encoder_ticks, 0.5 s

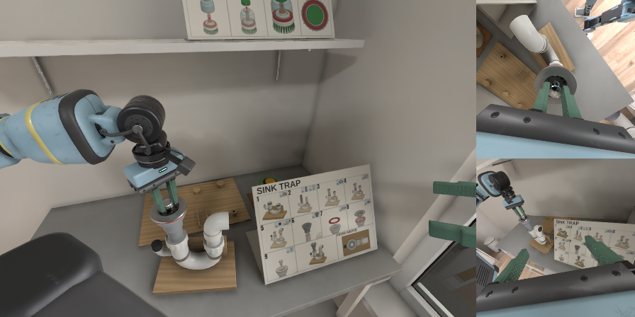R joints 63 49 -27 117 -76 66 -19, 442 -140 422, 23 89 -40, 96 -27 -4, 110. L joints 124 75 -101 127 -79 94 -52, 338 341 304, 1 -1 -100, -97 25 -1, 23. Torso joints 500. Base. Camera 115 39 645, 75 38 -55, 45 -89 0
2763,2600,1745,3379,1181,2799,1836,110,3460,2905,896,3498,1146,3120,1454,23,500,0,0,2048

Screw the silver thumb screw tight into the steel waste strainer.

2765,2598,1743,3376,1180,2800,1836,110,3445,2901,900,3492,1141,3125,750,0,500,0,0,2048
